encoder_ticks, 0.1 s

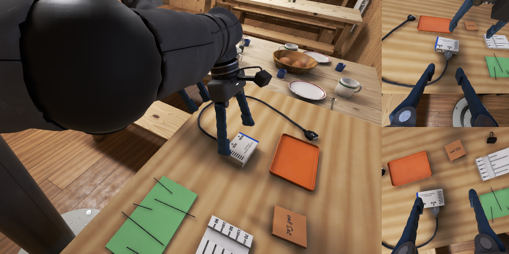R joints 92 9 -103 70 -140 104 78, 663 -70 128, 28 -29 -91, -73 -68 -1, 124. L joints 93 47 -114 109 -129 32 -154, 601 100 116, 48 -51 -71, -73 -68 0, 58. Camera 444 -425 497, 19 72 -67, 98 -19 8
3090,2149,876,2849,457,3235,2937,124,3102,2580,755,3287,585,2411,291,58

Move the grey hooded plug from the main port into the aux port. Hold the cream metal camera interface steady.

done
